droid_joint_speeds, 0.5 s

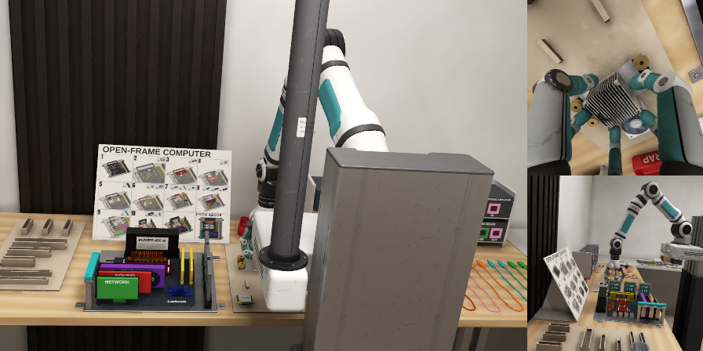R joints -15 45 112 1 24 14, 511 126 50, -2 0 -100, 100 1 -2, 77, tips 0 -48 147, 43 -14 146, 27 37 146, -27 37 147, -44 -15 147. Torso joints 753. Base. Camera -950 377 805, 93 -15 -33, -12 -99 9

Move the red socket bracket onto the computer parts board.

[0.00, -0.08, 0.03, 0.00, 0.05, 0.00, 0.52, 0.000, 0.002, -0.001, 0.000, 0.000, 0.000, -0.002, -0.002, 0.001, 0.002, -0.002, -0.002, 0.000, 0.000, 0.000, 0.000, 0.000, 0.000, 0.000]
